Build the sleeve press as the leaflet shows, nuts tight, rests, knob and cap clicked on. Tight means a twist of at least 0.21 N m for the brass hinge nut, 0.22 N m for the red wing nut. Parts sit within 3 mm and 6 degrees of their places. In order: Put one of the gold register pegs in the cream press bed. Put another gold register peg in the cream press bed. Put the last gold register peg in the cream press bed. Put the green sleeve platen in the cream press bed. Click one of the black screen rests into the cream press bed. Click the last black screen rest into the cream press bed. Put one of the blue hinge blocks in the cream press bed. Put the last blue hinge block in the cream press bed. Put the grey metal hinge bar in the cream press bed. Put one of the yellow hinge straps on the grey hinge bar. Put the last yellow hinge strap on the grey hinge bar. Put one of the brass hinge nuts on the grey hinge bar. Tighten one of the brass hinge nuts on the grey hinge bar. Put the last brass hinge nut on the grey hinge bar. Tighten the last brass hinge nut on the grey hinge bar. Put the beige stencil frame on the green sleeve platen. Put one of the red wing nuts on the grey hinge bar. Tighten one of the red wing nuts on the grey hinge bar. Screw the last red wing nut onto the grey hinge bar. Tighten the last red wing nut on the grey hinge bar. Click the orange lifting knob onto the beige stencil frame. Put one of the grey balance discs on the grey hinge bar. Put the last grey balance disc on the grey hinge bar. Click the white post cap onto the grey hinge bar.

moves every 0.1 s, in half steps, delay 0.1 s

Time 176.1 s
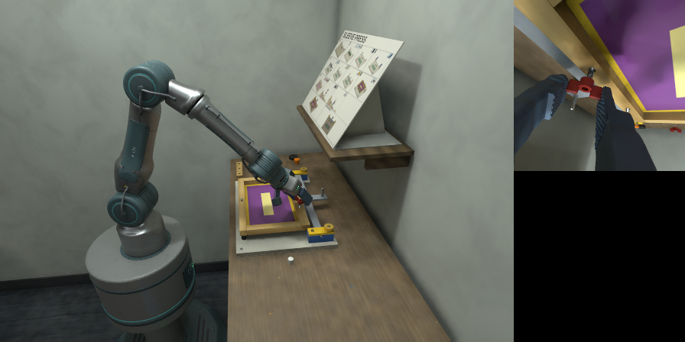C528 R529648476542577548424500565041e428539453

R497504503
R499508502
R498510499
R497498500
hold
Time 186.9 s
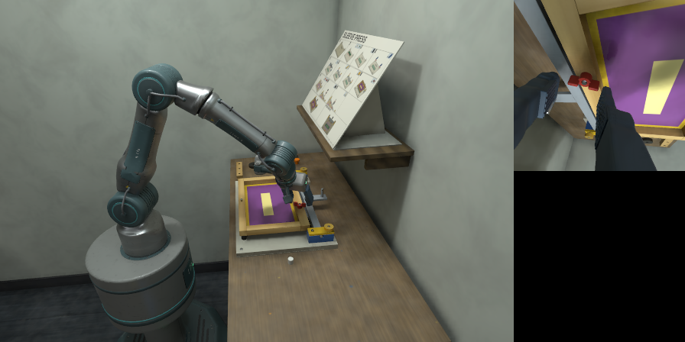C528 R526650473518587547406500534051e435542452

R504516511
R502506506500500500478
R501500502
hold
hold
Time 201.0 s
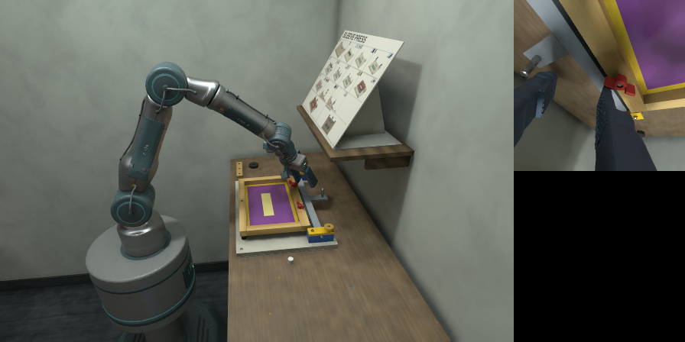C528 R535649504532587538423501564054e434542464

R451500506
R461498529
R482498545
R507500548
R529502540
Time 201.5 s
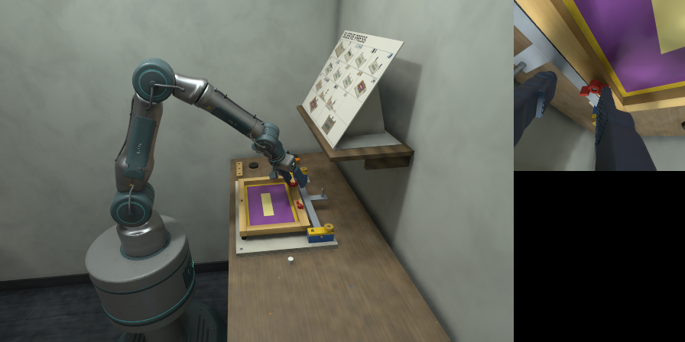C528 R526649508533587538423501564054e429539466

R544502527
R548502500
R541502475
R517498455502502499500
R490496451
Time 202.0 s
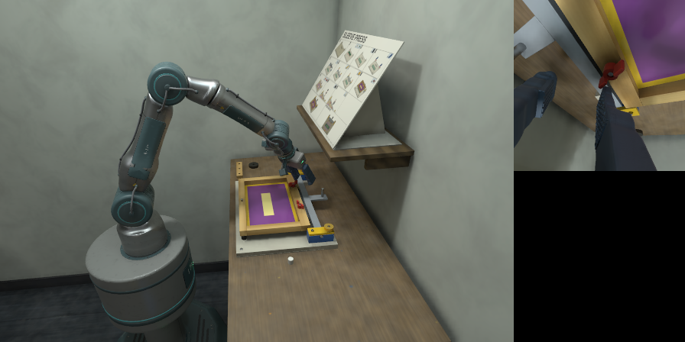C528 R535650510532587538423500564054e436542467

R468498456
R455498472
R451500497
R458498525
R476500540
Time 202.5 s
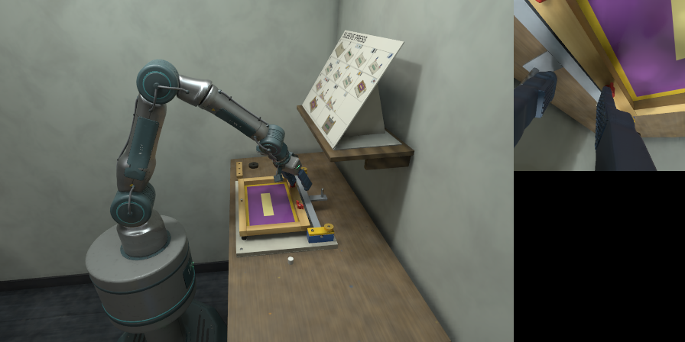C528 R528649503533586538424501565054e428539464

R498500548
R522502546
R539502535
R548502508
R544502481
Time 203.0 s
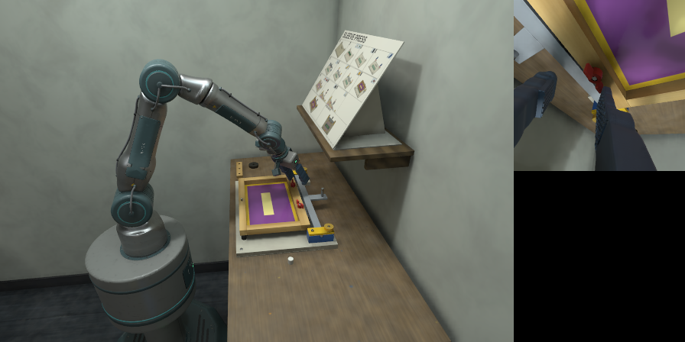C528 R530649512533587538424501565054e432541467

R526498460
R502496451
R475498453
R457498466
R451498489
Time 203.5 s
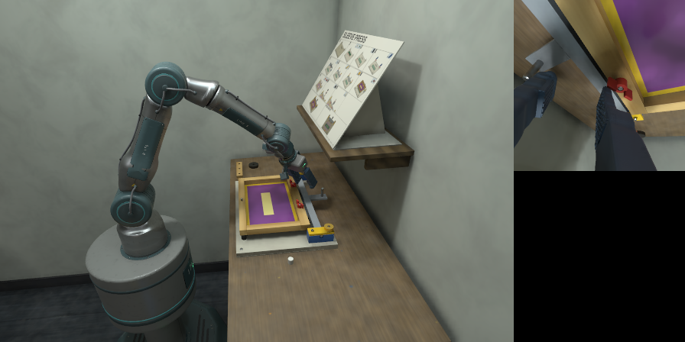C528 R534650504533586538424500565054e434542464

R458498515
R473500536
R490500545
R516500549
R530502543
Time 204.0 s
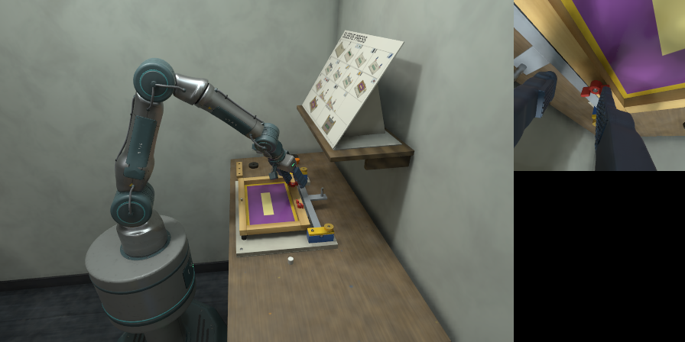C528 R526649507533586538424501565054e428539465

R526502528
hold
hold
hold
hold
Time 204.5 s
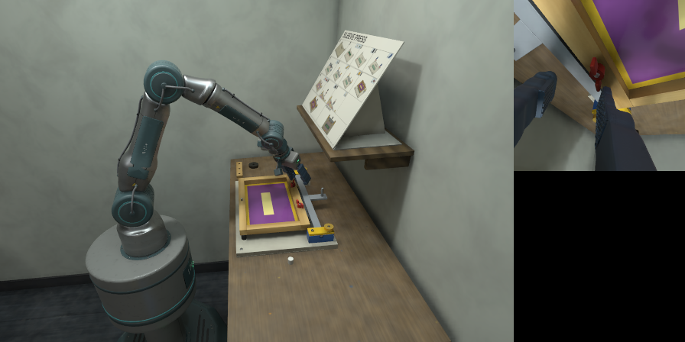C528 R530650513532587538424501565054e433541468

R518496490
R535498479
R534498463
R516498455
R487498451
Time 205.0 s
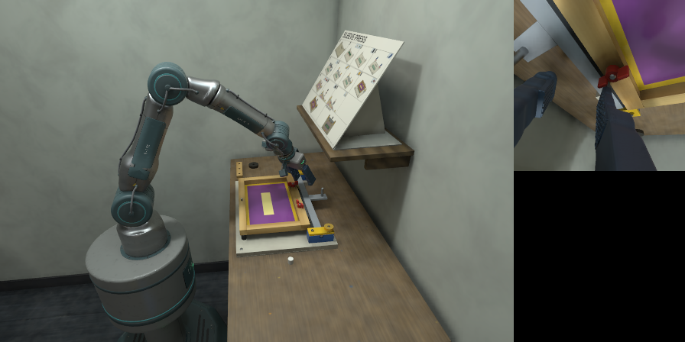C528 R535650510532587538424500565054e436543467

R464500455
R452500478
R453500503
R465498527
R474496534
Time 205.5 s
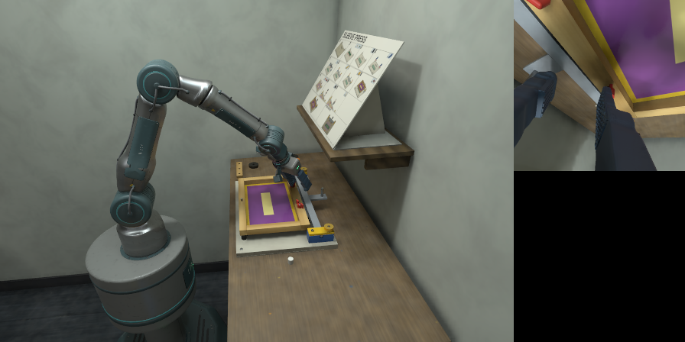C528 R528650503533586538424501565054e429539464

R483488524
R489480509501498502500
R488482502501484502500
R485490507500472500500
R488498507500478500500
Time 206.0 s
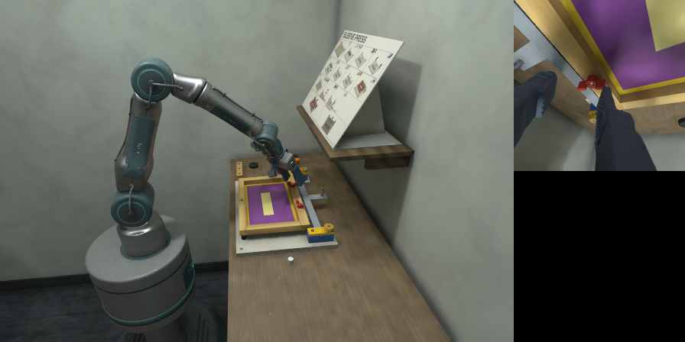C528 R524647507531587539421500562054e427538464

hold
R497498499500498500500
R499496498
R499498498500498500500
R497498499500490500500
